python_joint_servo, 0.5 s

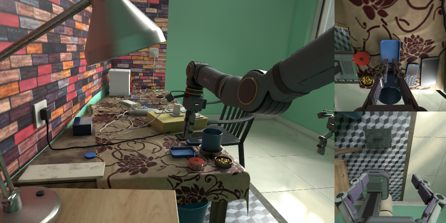R joints 22 0 81 0 -103 0, 532 -216 25, 0 0 -100, 0 -100 0, 106. L joints 47 12 50 3 -97 -96, 626 343 83, 0 8 -100, 100 4 0, 11. Torso joints 676. Camera -125 574 381, 94 -19 -27, -18 -98 5
right.servo_j([0.379, -0.002, 1.415, -0.003, -1.792, 0.000])
right.gripper.move(0.106)
left.servo_j([0.815, 0.204, 0.878, 0.057, -1.690, -1.674])
left.gripper.move(0.011)
torso.move(0.676)

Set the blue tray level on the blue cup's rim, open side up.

left.servo_j([0.815, 0.180, 0.817, -0.053, -1.619, -1.702])
